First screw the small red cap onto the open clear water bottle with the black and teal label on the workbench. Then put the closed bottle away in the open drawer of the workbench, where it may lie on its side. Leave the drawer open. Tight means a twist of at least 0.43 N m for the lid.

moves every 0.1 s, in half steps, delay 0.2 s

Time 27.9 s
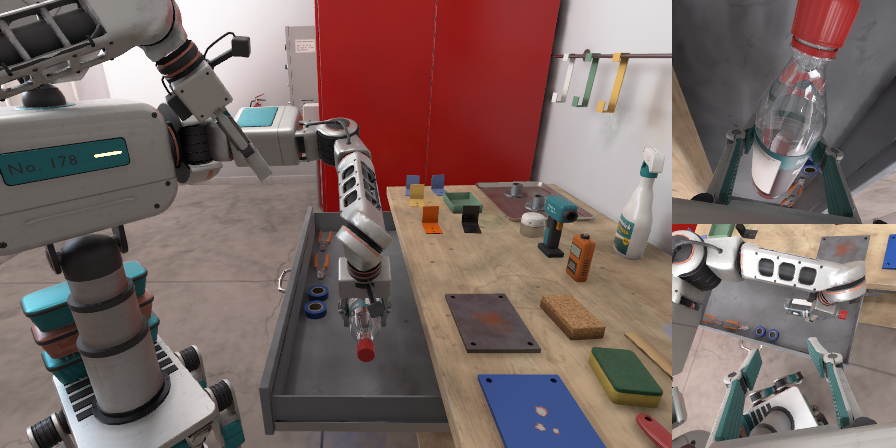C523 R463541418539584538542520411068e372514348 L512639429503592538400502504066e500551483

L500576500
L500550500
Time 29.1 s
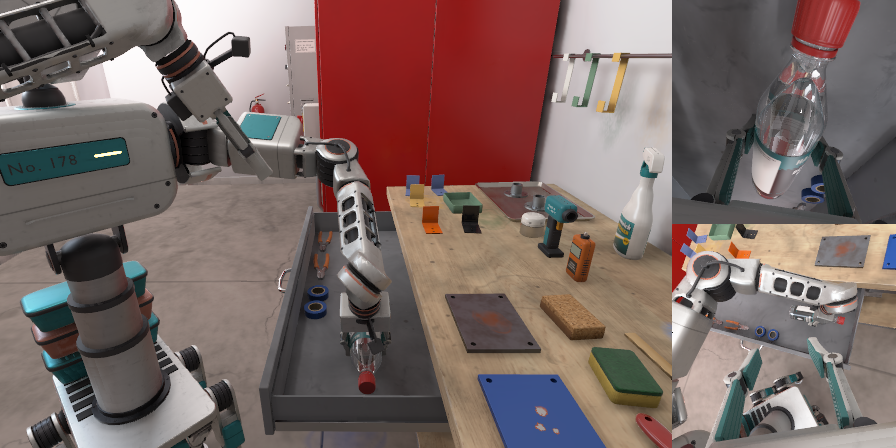C523 R463541419539584538542520411068e372514348 L512655429504593538400502504066e499560481

L498510498
L500510498
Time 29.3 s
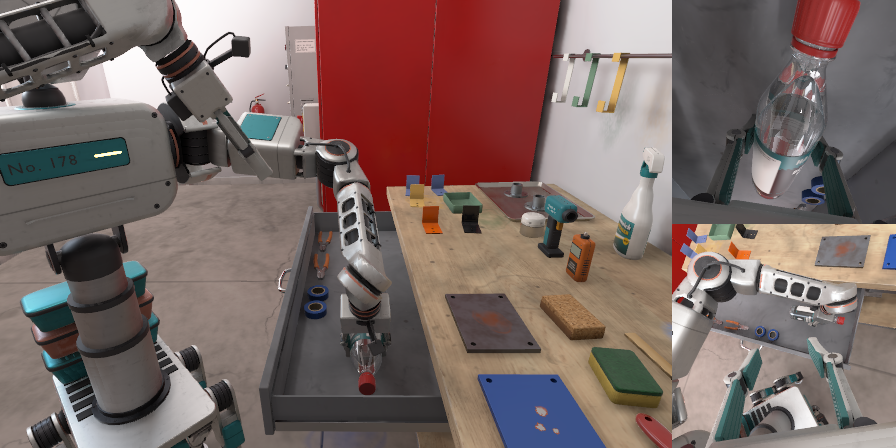C523 R463541419539584538542520411068e372514348 L512656429504593538400502504066e498560481

L500510500
L500512500
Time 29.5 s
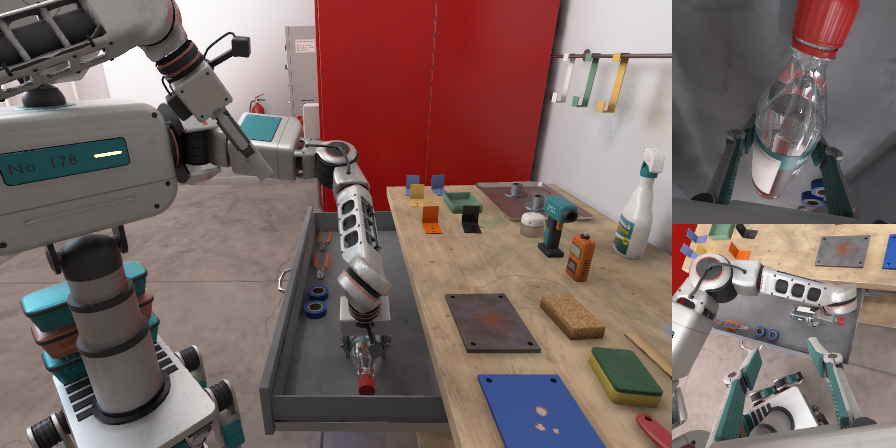C523 R463541418539584538542520411068e372514348 L512657429504593538400502504066e498561480

L500514500
L500496500500500500500
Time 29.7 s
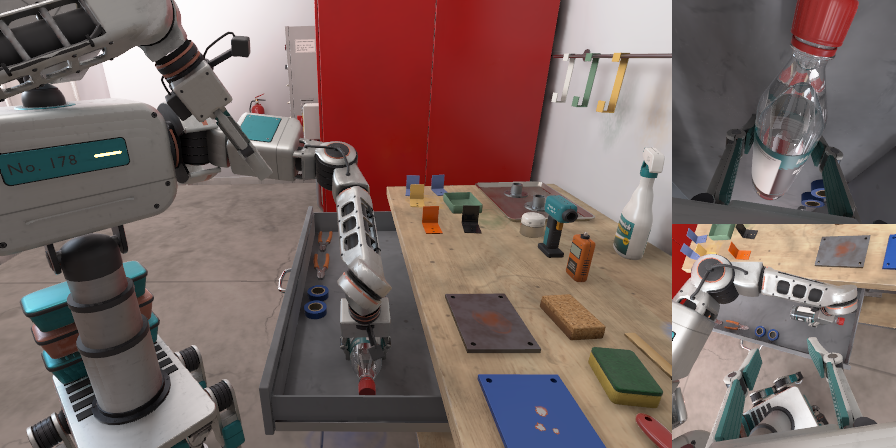C523 R463541418539584538542520411068e372514348 L512658429504592538400503504066e498562480

hold
hold
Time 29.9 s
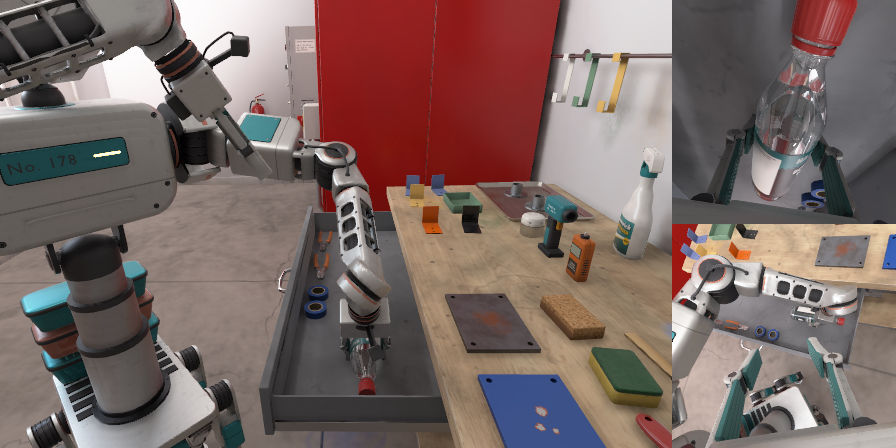C523 R463541419539584538542520411068e372514348 L512658429504592538400503504066e498562479

hold
hold
